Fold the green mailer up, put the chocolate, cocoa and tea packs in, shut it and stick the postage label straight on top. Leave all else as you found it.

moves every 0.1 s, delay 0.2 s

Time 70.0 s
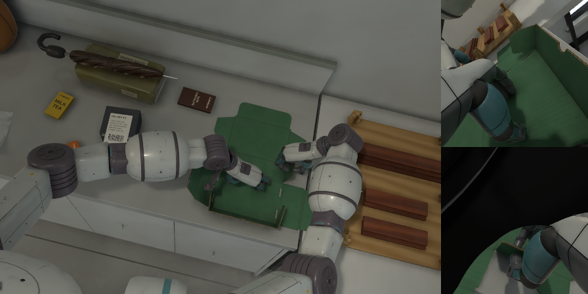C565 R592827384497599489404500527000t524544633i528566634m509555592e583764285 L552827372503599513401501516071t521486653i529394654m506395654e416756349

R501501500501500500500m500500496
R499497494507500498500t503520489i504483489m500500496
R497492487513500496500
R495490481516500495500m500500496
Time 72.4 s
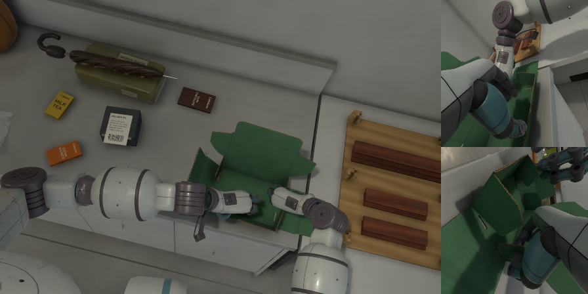C565 R586826364517578561404500526000t524545632i528564633m509557578e573780222 L542805334519598510406521471051t521478653i530407655m506407655e395778334

L497543484499493498500i500499500m500499500e490525468
L502534504
R502509502500500500500 L505515517
R502509502506500499500 L507503523
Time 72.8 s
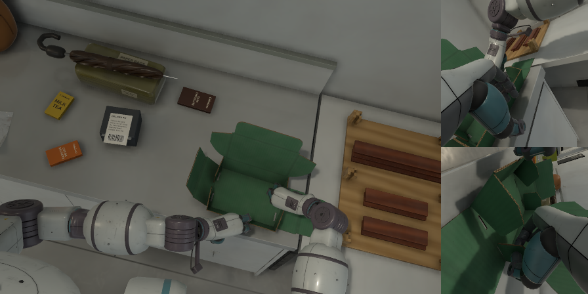C565 R586826364517578561404500527000t524545632i528564633m509557578e573780222 L540818326522597510412524460050t521477653i530407654m506407654e391789321

R502510501512500497500 L507506523
R501509500515500496500 L505507516
R501508501516500495500 Lm499498501
R502506502517500495500
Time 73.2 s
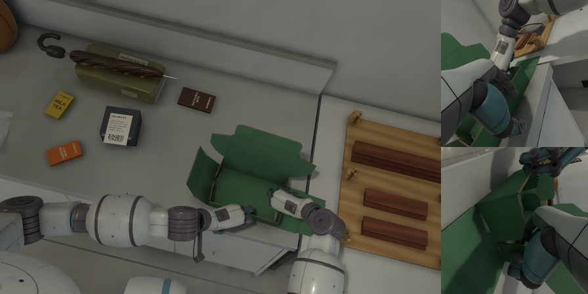C565 R586826364519568571403499526000t524545632i528564634m508557578e566784218 L542817334524597511412526461050t521477653i530407654m506407654e392786324

R503505502516501495500 L498506501498500502500m500499502
R502504501510501496500 L481496500499501500500
L462484500500503498500m500501501e458492508
L450479503501504496500m500501499e446487511
